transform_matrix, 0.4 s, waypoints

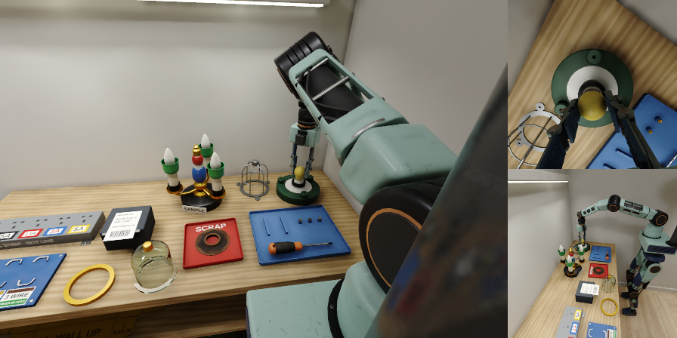R 675 -114 103, 0 0 -100, -66 -75 0, 42. Base. Camera -87 187 580, 85 -13 -51, -14 -99 2
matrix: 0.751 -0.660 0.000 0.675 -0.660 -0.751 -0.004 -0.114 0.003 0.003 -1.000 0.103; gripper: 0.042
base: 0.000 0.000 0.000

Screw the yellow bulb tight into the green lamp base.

matrix: -0.043 -0.999 -0.001 0.674 -0.999 0.043 0.000 -0.115 0.000 0.001 -1.000 0.102; gripper: 0.037
